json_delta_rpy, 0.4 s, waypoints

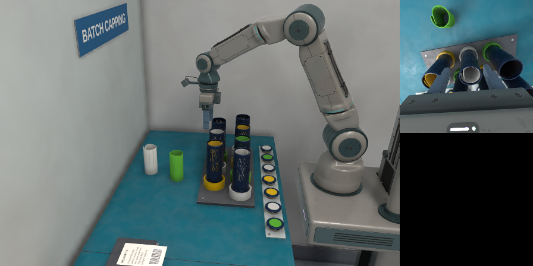R 509 -145 226, -1 0 -100, -6 -100 0, 67. Base. Camera 369 1061 756, 13 -89 -43, -99 -14 0

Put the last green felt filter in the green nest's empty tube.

{"arm": {"position": {"x": 86.9, "y": 41.1, "z": -26.9}, "rotation": {"roll": 0.0, "pitch": -0.4, "yaw": 0.0}}}
